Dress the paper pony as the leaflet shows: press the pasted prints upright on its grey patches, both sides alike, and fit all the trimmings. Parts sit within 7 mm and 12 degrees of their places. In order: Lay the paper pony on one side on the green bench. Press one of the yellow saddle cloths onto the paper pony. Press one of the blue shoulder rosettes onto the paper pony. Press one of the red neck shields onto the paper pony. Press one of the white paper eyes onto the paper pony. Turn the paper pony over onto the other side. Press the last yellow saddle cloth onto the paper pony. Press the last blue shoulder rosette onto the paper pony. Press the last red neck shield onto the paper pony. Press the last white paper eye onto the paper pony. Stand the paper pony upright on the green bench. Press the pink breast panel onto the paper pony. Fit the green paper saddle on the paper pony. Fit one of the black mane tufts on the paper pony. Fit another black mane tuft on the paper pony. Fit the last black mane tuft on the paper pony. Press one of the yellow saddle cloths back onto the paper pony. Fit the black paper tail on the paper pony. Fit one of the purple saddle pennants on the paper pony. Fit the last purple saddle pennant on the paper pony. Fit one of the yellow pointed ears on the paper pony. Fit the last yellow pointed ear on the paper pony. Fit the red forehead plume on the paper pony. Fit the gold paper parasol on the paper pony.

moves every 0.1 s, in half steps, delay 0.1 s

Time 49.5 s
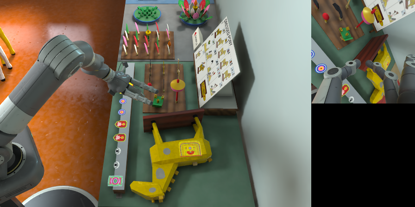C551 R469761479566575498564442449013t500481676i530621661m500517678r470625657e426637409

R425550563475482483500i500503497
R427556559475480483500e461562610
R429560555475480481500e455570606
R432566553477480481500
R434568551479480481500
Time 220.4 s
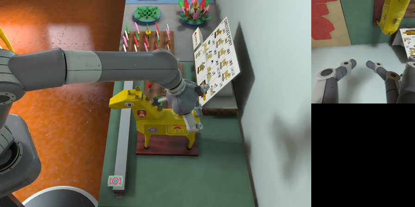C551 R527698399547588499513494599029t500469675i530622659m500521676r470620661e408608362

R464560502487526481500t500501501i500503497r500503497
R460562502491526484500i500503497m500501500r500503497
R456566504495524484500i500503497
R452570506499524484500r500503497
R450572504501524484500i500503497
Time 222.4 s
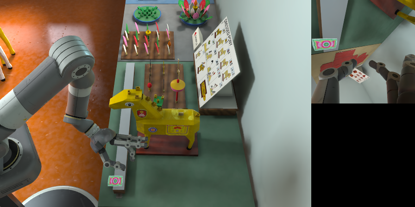C551 R458774398570557457571440536034t500470676i530619662m500527678r470619662e433637409

R414560494521522481500
R422554494519520483500
R432546495517516487500
R446534496512514491500
R460524496510510492500
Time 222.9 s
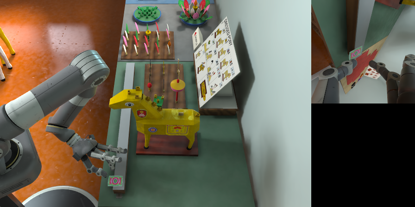C551 R437788397571554455565425511034t500470676i530619662m500527678r470619662e439664425

R478516497506506496500
hold
R500500500500500500500
hold
hold
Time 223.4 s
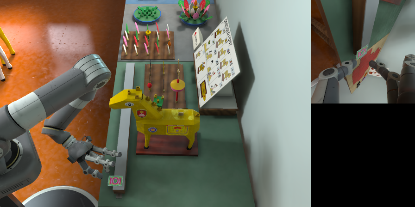C551 R433791396571554454563422506034t500470676i530619662m500527678r470619662e439671428

R502514500
R504532498
R508540498
R512540501
R518526501
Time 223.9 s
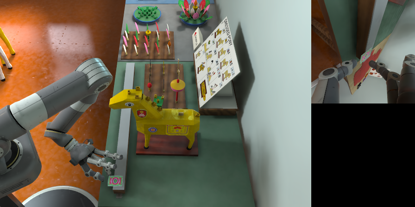C551 R434797396571553454563422506034t500470676i530619662m500527678r470619662e439677429

R522506499
R522494499
R516490499
R508494498
hold
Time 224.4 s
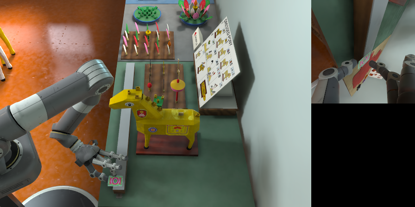C551 R439798396571554454563422506034t500470676i530619662m500527678r470619662e440676427

R500498500
hold
Rt500502500m500498500
Rt500506500m500495500
Rm500495500
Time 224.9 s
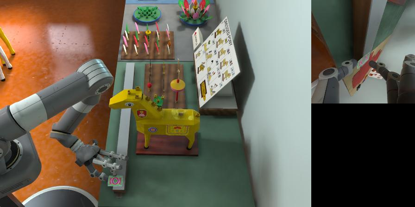C551 R439798396571554454563422506032t500471676i530619662m500526678r470619662e440676427

Rt500506500m500495500
Rt500506500m500495500
Rt500506500m500495500
Rt500506500m500495500
Rt500506500m500495500
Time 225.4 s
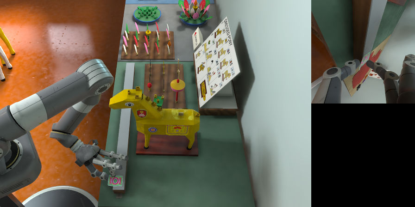C551 R439798396571554454563422506016t500480676i530619662m500519678r470619662e440676427

Rt500506500m500495500
Rt500506500m500495500
Rt500506500m500495500
Rt500506500m500495500
Rm500494500
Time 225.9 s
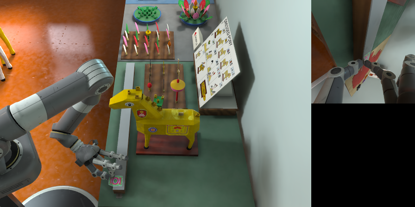C551 R439798396571554454563422506001t500488676i530619662m500511678r470619662e440676427

R502488500t500505498i500505496m500493497r500505496
R506472500t500509495i500501499m500485492r500501499e503470486
R510450500t500514492i500497502m500479488r500497503e501448476
R510432500i500493506r500493506
R503442514499502488500t500514493i500494505m500479490r500493505
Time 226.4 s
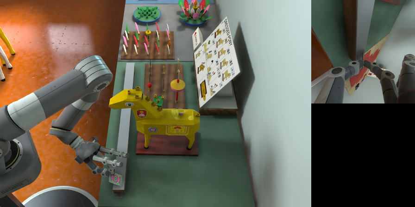C551 R440790396571554454563422506000t500490675i530615665m500509677r470617664e441669424

R494466534499504474500t500514494i500496503r500493505
R488494549500504466500i500496503r500496503
R486512553500504462500
R484516551500504462500i500498501r500501499
R482514553500504462500
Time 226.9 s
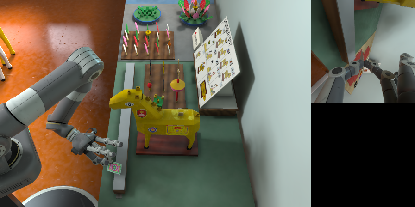C551 R439785407581534452541409503000t500491675i530609670m500509677r470608670e431672438

R481508555500504462500
R483502557500502462500i500497502r500497502
R485494559502500462500i500496503r500495503
R489484562502498462500
R493472564500496464500i500500499r500498501e420522546
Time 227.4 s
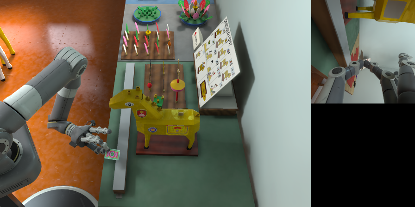C551 R434784422586504450506400502000t500491675i530605672m500509677r470605672e412688458

R497460566500494464500i500503498r500498501e422514540
R507452566500494464500
R519444565498494462500e406502536
R533446560494496462500
R543456556494498464500r500498501
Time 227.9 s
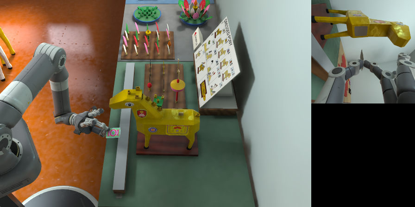C551 R436771441584473454470404502000t500491675i530605672m500509677r470602673e389691468

R548472544493500468500e445548512
R545486532493502472500e456560506
R535496524495502478500e468558501
R527500515497502484500
R516502509498500492500
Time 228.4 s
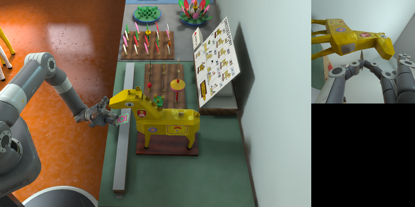C551 R447765451573449454446416507000t500491675i530605672m500509677r470601674e375703471

R506502502
hold
hold
R520500503498502500500
R538500506498504500500t500511495m500482492r500498500
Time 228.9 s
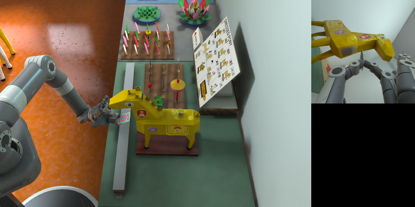C551 R449765452571447454444417508000t500491675i530606672m500509677r470601674e374707471

R538502502500504502500t500510496m500484493
R528504499500502506500t500509496m500485494r500498501
R522510499501500512500m500486494r500496502
R520516499501498518500t500508496m500487494
R518520499501498522500r500497501
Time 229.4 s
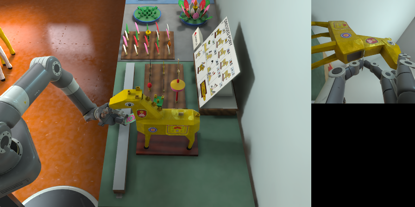C551 R457767452573452452450414510000t500490676i530606672m500509678r470597676e380707470

R518520499501500524500t500508497m500488495
R516512499503500528500
R516504499503500530500
R514498499503500528500
R510494498501500526500t500507497m500489495
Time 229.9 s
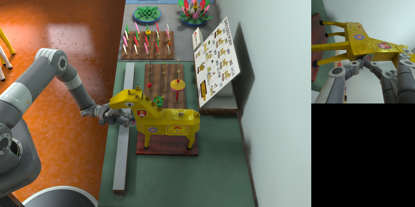C551 R462771452583472452472404509000t500490676i530606672m500509678r470595676e389696468

R506494500501500522500
R504494498501500516500e527458487
R504494498501500512500
R506494500501502512500
R506494500502502510500
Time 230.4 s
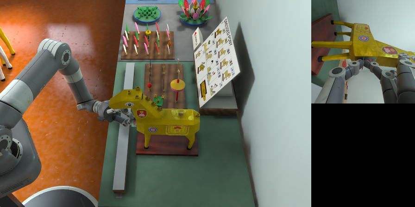C551 R464770452587487452489401508000t500490676i530606672m500509678r470595676e396683466

R506494498502500508500
R504496498500500506500
R504498498
hold
hold
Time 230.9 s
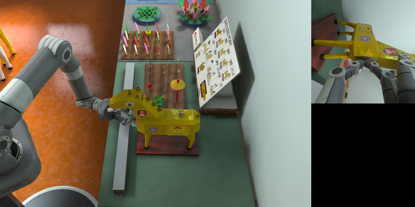C551 R464769452587492452495400507000t500490676i530606672m500509678r470595676e398678464

Rt500497500m500502500
Rt500497499
Rm500502500
Rt500496500m500502500
Rt500495501m500502500
Rt500494502m500503500
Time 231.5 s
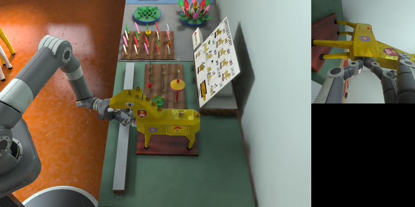C551 R464769452587492451495400507000t500489674i530606672m500511678r470595676e398678464

Rt500493503
Rt500495502m500501500
Rt500497502
Rt500499502
Rt500501502m500499501
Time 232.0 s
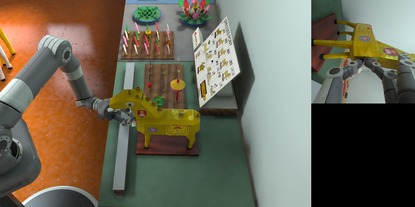C551 R464769452587492452495400507005t500486675i530606672m500513678r470595676e398678464

Rt500502501
Rm500499500
R504498498500500506500t500501499
R502496498501500514500
R502496498501500516500t500498499m500500499
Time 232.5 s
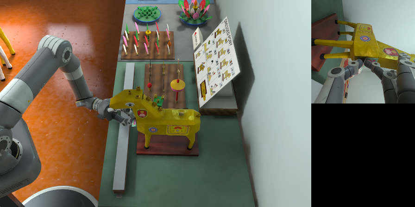C551 R464769452587494452497400508002t500487677i530606672m500513678r470595676e399677464

R500498500501500514500t500497499
R500498500500500510500t500497499m500502500
R502498500500500506500m500502501
R504500498t500500499
R506500498t500502500m500502501
